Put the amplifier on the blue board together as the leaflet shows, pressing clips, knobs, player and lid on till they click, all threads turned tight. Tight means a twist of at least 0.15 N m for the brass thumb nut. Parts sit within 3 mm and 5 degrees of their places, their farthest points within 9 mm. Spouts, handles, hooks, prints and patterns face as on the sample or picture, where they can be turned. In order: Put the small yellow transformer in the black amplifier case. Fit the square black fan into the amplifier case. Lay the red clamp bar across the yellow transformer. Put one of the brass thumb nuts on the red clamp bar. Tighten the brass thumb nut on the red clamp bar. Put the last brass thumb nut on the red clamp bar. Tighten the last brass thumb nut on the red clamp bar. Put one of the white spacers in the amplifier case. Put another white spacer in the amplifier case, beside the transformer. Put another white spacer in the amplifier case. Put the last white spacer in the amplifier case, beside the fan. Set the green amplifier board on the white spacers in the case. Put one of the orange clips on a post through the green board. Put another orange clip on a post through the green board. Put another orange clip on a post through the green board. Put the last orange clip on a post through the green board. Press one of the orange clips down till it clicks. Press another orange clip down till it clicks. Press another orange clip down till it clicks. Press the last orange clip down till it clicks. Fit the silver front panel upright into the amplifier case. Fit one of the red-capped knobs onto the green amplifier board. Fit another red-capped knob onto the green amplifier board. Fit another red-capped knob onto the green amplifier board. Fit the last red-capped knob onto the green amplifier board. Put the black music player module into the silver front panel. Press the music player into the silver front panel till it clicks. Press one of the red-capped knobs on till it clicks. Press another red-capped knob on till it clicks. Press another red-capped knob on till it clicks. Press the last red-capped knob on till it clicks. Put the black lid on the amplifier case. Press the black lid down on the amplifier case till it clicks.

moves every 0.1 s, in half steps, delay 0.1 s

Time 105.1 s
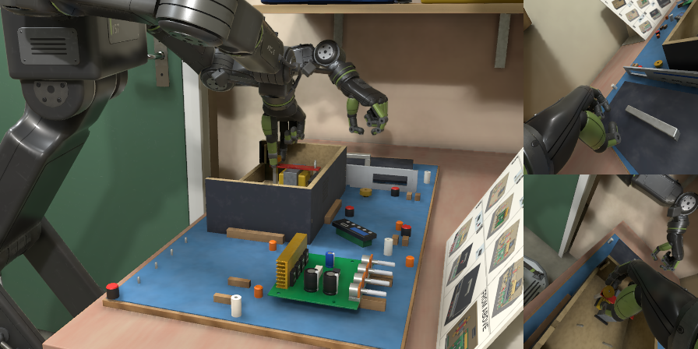C516 R506571528500600500509500600033t515523624i524570625m506570625r490540566l478540559e479499439 L561570576512598487434518573011t518472606i518434608m506457574r490460566l478461560e471538629

R496498499500420500500e505572537
R498500498500410500500
R498498500500404500500t500504500i500496500m500496500
R498498502500400500500
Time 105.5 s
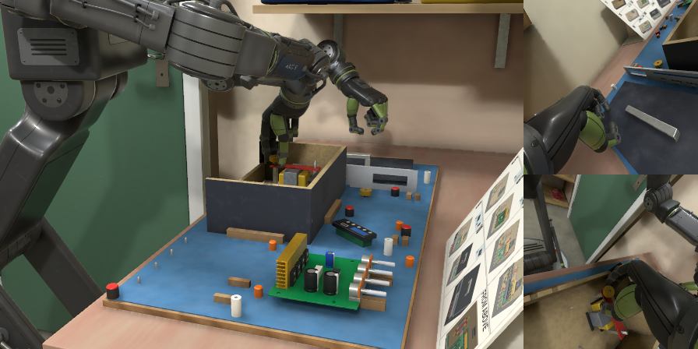C516 R506571528500600500450500587032t515523624i524570625m506570625r490540566l479539560e482509450 L561570576512598487434518573011t518472606i518434608m506457574r490460566l478461560e471538629

R498498500500400500500i500496500m500496500e532494591
R498498500500412500500t500503500i500496500m500496500
R498498498500436498500i500496500m500496500
R499498496498492498500t500503500i500501500m500496500e503494508
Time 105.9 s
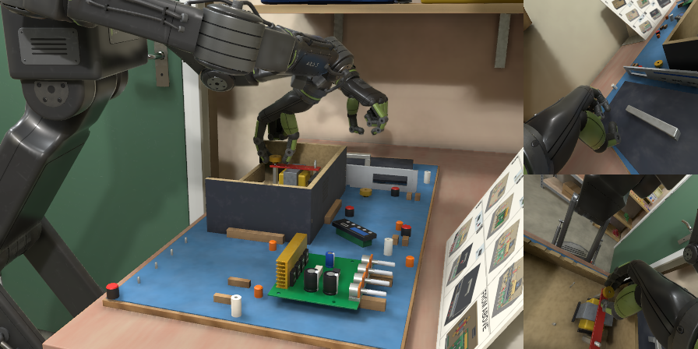C516 R506571529499600501407499536023t515527624i524565625m506565625r490540566l479539560e487508466 L561570577512598487434518573011t518472606i518434608m506457574r490460566l478461560e471538629

R499498494498548500500t500503500m500501500
R499498494500582500500t500503500m500502500
R499500496500596498500t500503500e470506413
R498498498500602498500t500503500
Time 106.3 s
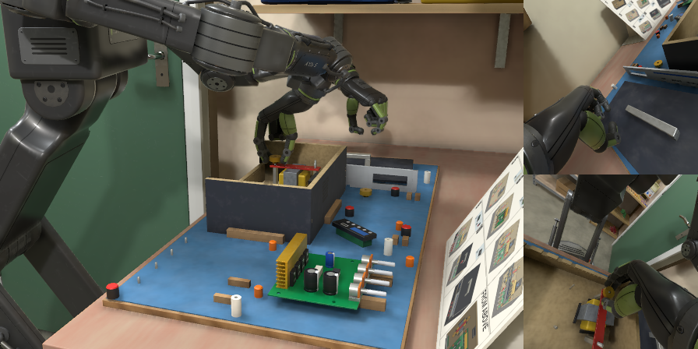C516 R506571528500600500425500567021t515531624i524567625m506566625r490540566l479539560e483509453 L561570576512598487434518573011t518472606i518434608m506457574r490460566l478461560e471538629

R498496500502602500500t500503500e467490421
R496498499502592500500t500499500
R496496499502582500500t501505498i499496499m500496498r500500499l500500499
R496496499502576498500t502512496i499493498m500493497r500500497l500500497
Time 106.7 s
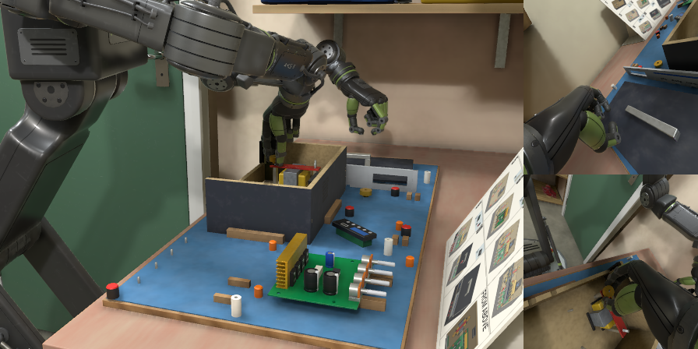C516 R506571528500600499486501599020t515532624i524567625m506566625r490540566l479539560e477506439 L561570576512598487434518573011t518472606i518434608m506457574r490460566l478461560e471538629

R496498499502574498500t502516495i499491498m500492497l501500497e484494473
R496496501502570500500m500495498r500500497
R496496501502572500500r500500497l501501497
R496498501500578500500i499493498
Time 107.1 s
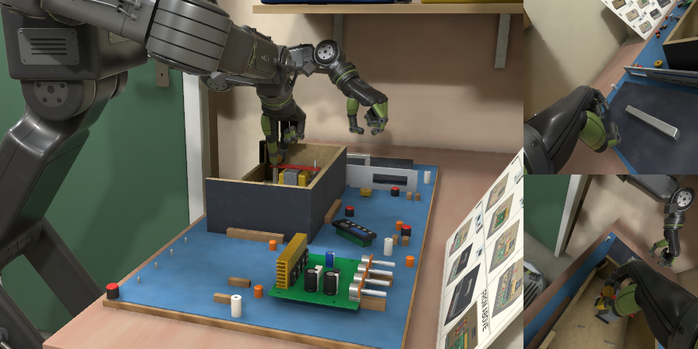C516 R506571528500600499538501592015t514533624i524565625m506563624r491540563l479539556e474507435 L561570576512598487434518573011t518472606i518434608m506457574r490460566l478461560e471538629

R498498502500584500500r500500497l500500498
R498498502500590500500r500500497l500500498
R500496502500598500500
R500496502500602498500r499501497l500501498
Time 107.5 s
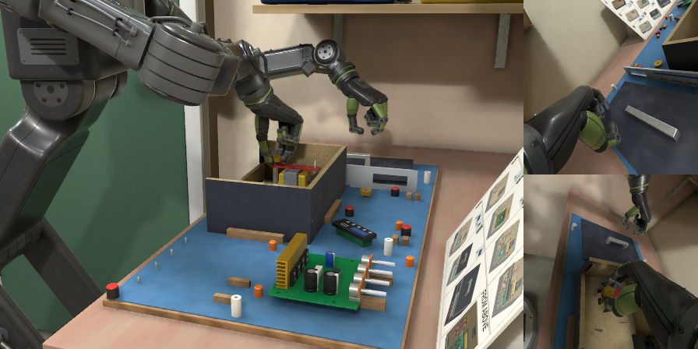C516 R505572528499600500586501552015t514533624i524565625m506563624r491540559l479540553e473520441 L561570576512598487434518573011t518472606i518434608m506457574r490460566l478461560e471538629

R502496502500600498500
R502496502500588500500e515542583
R502496500498572500500
R500496500498540500500t505515495m499496499r500502499l500501499
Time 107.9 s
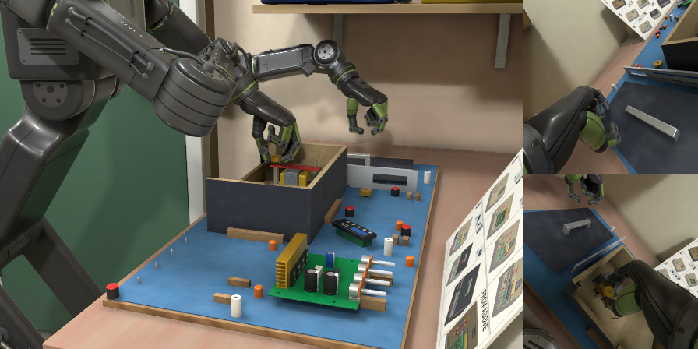C516 R505572528499600501599501487015t513533624i524565625m506563624r490541557l479540552e475530457 L561570576512598487434518573011t518472606i518434608m506457574r490460566l478461560e471538629

R500496498498514500500
hold
hold
R500498498500496500500t503511497i499496499m500497499
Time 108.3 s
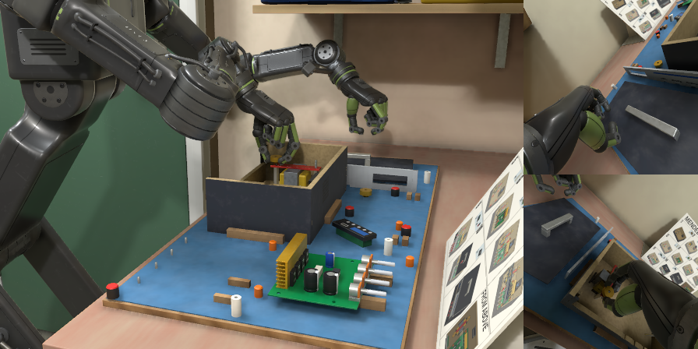C516 R505572528500600500597500475015t514533624i524565625m505562624r490542556l478541551e475531458 L561570576512598487434518573011t518472606i518434608m506457574r490460566l478461560e471538629

R500498498500490500500t501503499i500499500m500499500
R500496498498470502500t500499500i500501500m500502500
R501498496498448502500t500497500i500503500m500504500
R501498496498426502500t500494500i500505500m500506500l500500501e495458433
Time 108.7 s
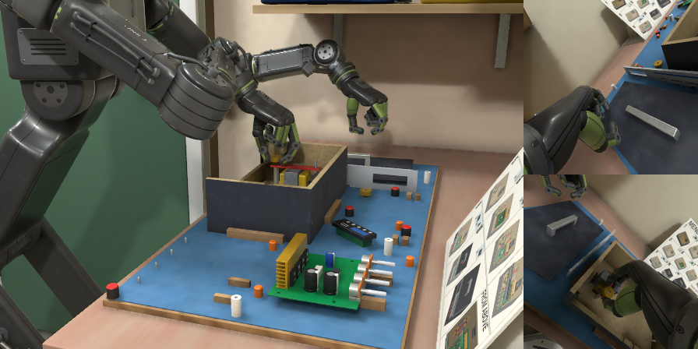C516 R505571528499600500600501491019t514531624i524566625m505564624r490542556l478541551e474528453 L561570577512598487434518573011t518472606i518434608m506457574r490460566l478461560e471538629

R499498496500412502500t500493500m500505501r500499504l500499501
R499498496500404502500t501494500m501504501l500498505
R497500495500402500500t501497500r500498507l500499503e491440438
R497498495502406500500r500499505l501499505
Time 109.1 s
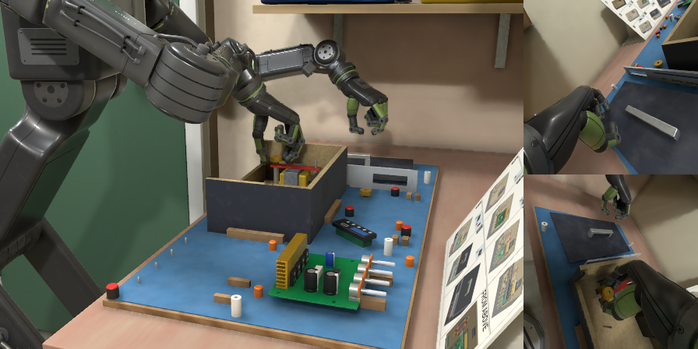C516 R505571528499600499585502553032t515523624i524570625m506570625r490541560l478540554e473517438 L561570576512598487434518573011t518472606i518434608m506457574r490460566l478461560e471538629

R498498498502412502500r500499504l501499504e512428475
R500498498502420500500r500500502l501499504
R502498498502428500500r500500502
R500498498500432500500
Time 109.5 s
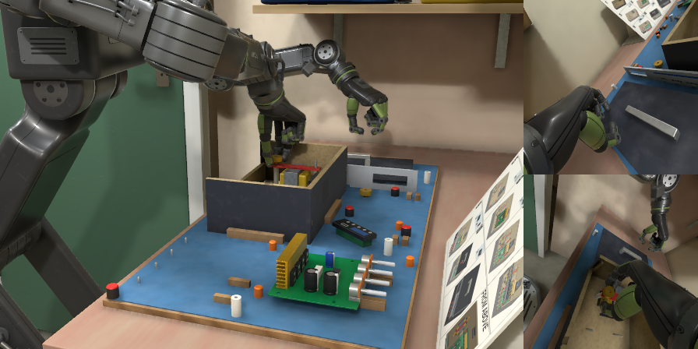C516 R506571528499600499537501593032t515523624i524570625m506570625r490540565l479539559e476504436 L561570577512598487434518573011t518472606i518434608m506457574r490460566l478461560e471538629

R500496498500430500500
R498496500502426500500e512524528
R498498500502422500500
R496500499500412500500
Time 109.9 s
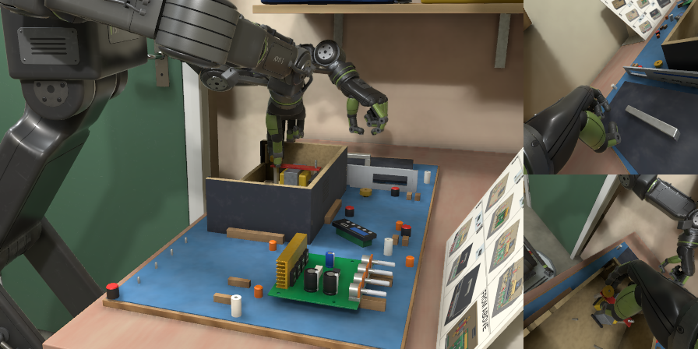C516 R506571528499600500486500599032t515523624i524570625m506570625r490540566l479539560e479506442 L561570576512598487434518573011t518472606i518434608m506457574r490460566l478461560e471538629

R498498500500404500500t500504500i500495500m500495500
R498496502502402500500
R498498500502406500500t500504500i500495500m500495500e532498587
R498498498500416500500t500504500i500495500m500501500
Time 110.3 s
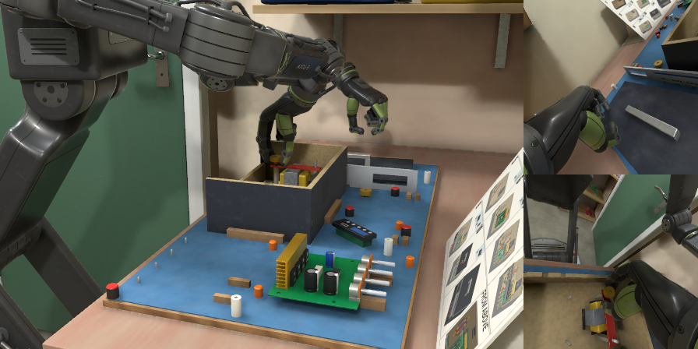C516 R506571528499600501425499567025t515526624i524566625m506566625r490540566l479539560e485508458 L561570577512598487434518573011t518472606i518434608m506457574r490460566l478461560e471538629

R498498498498444498500i500495500m500501500
R498498498498498498500t500503500i500497500
R499498496498550500500t500504500i500501500e490500458
R499498494500580500500t500503499i499497499m500498499r500500499
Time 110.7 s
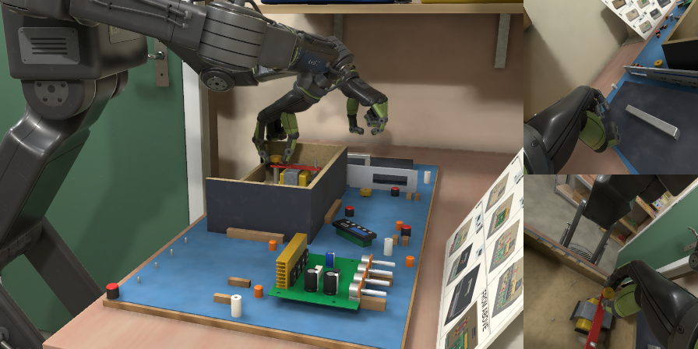C516 R506571528499600500413499549020t515530624i524563626m506567625r490540566l479539560e486508460 L561570577512598487434518573011t518472606i518434608m506457574r490460566l478461560e471538629

R499498496500594500500t501508497i499494498m500495498r500500497l500501498
R498498498500598498500t501512496i498491497m499492497l501500497e467496419
R498498500500596498500t501512496i498490497m499491497r500500497l501500497
R500496500502586498500r500500497l501500497
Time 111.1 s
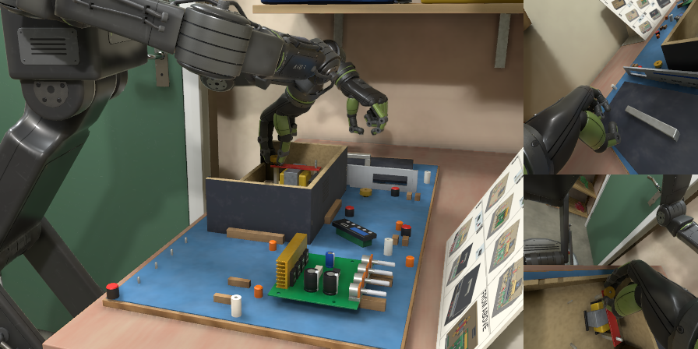C516 R506571528499600499463501593016t515533623i524563625m506566625r490540564l479539557e479507443 L561570576512598487434518573011t518472606i518434608m506457574r490460566l478461560e471538629

R500496498502576498500m500493498r500500497
R500496498500572498500t500512496r500500497l500500498
R500496498500570500500r500500497l500500498
R500496498500568498500l500500498e488510486
